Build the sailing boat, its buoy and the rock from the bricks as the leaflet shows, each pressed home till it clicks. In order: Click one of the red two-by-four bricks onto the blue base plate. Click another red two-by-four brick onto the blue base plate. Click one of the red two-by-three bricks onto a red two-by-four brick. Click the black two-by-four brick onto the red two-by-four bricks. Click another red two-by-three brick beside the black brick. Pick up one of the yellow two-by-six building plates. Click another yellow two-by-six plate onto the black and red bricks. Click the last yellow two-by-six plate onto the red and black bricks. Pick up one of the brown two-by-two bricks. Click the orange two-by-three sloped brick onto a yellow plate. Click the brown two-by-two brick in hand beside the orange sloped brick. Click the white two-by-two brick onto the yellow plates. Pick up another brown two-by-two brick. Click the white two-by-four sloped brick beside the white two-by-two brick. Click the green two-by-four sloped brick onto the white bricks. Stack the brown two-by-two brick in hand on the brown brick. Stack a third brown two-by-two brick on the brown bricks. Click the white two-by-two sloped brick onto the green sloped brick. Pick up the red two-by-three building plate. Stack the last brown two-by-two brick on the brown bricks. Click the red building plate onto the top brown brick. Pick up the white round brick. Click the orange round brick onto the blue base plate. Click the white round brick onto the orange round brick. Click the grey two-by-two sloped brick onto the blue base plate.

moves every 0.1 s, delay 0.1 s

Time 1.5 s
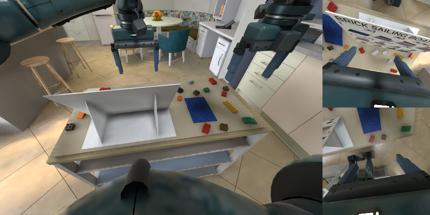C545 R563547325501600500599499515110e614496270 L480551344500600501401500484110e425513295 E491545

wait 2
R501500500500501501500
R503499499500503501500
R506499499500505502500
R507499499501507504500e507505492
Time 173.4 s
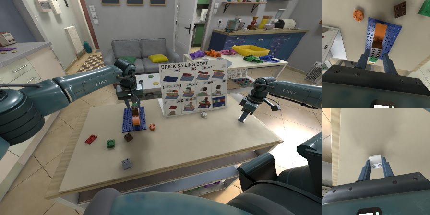C540 R612618362500600500432500426030e620543290 L464595363495598522402500479040e429539286 E477540

R462474502500479500500 L480483491498477499500
R453483503500472500500 L479488489497472499500
R449490503500469500500 L479494488497470499500
R447492503500468500500 L477499488498469499500
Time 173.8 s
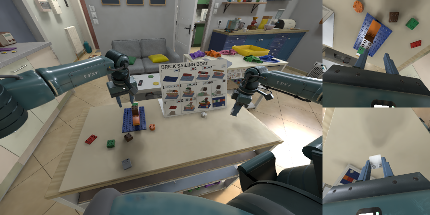C540 R592607364500600500467500406030e618542294 L454588358489598515419500441045e424534284 E477540

R447493503500467500500 L477503487498469498500
R448493504500467500500e483490523 L477506487498469498500
R448493504500468501500e481487524 L478508488498469498500
R448492503500469501500e479488524 L480509488498469497500
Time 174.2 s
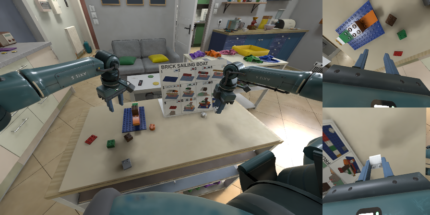C540 R571605365500600500511500401030e613539301 L446589353487599508450500413045e419534283 E477540

R447493503500468500500e476491525 L480511488499469497500
R447493504500468500500 L480512489499470498500
R447493504500468500500 L481512489499470498500
R448493503500469500500 L482512489500469497500
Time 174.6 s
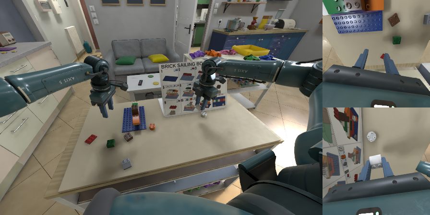C540 R548601367500600500556499417030e602534313 L437593348489599500494500400045e412536280 E477540

R447492503500470501500 L481512489501469497500
R446492504500473501500 L481513490501469498500
R446493504501477500500 L482513490501469498500e484503491
R446493503501480500500 L482513490501470497500
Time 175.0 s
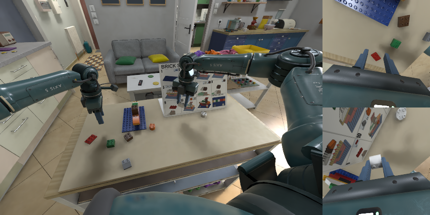C540 R524597368500600499586499449030e587532323 L429599343494600497541500409045e404539276 E477540

R446492504500484501500 L481513490501470497500
R446493504500487501500 L481514491501469498500
R445493504500488500500 L482514491502469499500
R445492504501486500500e448496506 L482514491502471499500
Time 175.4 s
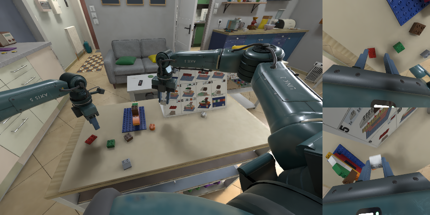C540 R500595370500600499596500471030e567531330 L420605339498600498578500437045e397541271 E477540

R446492503501480501500 L483517491502477499500
R447493503501474501500 L485520492501485499500
R449498503500475500500 L491515496500493500500
R453502503500479500500 L497508499500498500500
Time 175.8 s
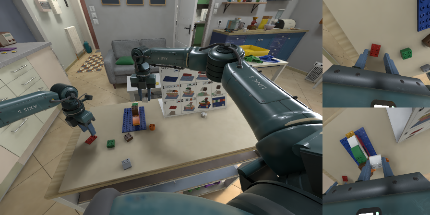C540 R474592371500600499600500507030e537532331 L413614335500600500593500463045e391545265 E477540

R466511501501487501500 L500503500
R481517499501495501500
R493515500
R499508501
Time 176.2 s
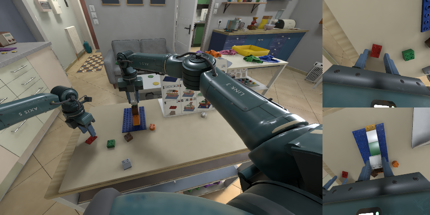C540 R464597371500600500598500519030e526536328 L413614335500600500593500463045e391546265 E477540

R500504500
hold
hold
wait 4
R502503499500500499500
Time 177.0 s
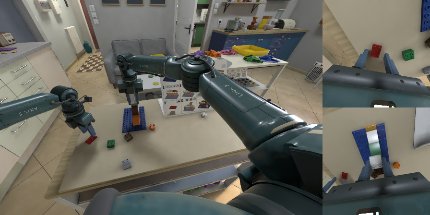C540 R464598371500600500598500519030e525537328 L413614335500600500593500463045e391546265 E477540

R503506498500500498500
R502507498
R501506499
hold
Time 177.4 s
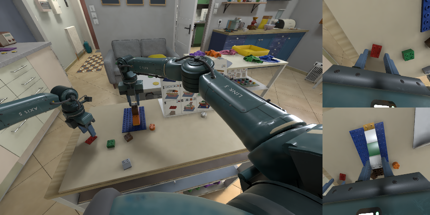C540 R464601370501600500598499519030e526538328 L413614335500600500593500463045e391546265 E477540

R500502500
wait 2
R500508500
R501512500
R501511500
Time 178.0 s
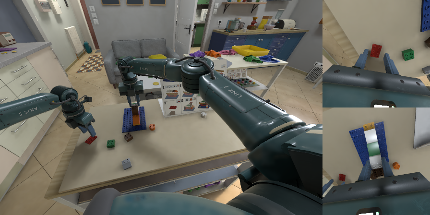C540 R464602371501600500598499519030e526538329 L413614335500600500593500463045e391546265 E477540

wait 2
R500505500
R500501500499500499510
R500500500
R500499500500500500500
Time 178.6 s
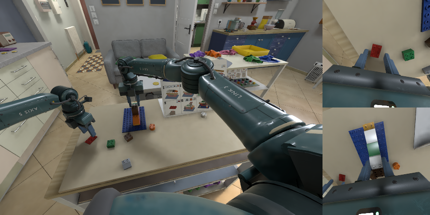C540 R464602370502600500598498519036e525538328 L413614335500600500593500463045e391546265 E477540

R500498499
R500499500
hold
hold
